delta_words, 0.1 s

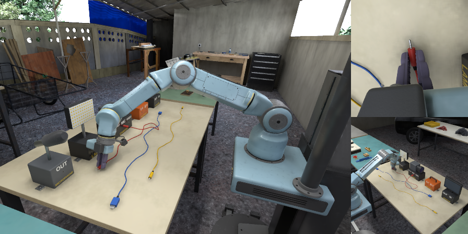R -265 488 616, -13 94 -30, -91 0 41, 11. Base. Camera 508, 2 40 92, 100 -5 0

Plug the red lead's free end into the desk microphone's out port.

R up 14 near 1 tipnear 1 cw 4 tipright 1 close 11
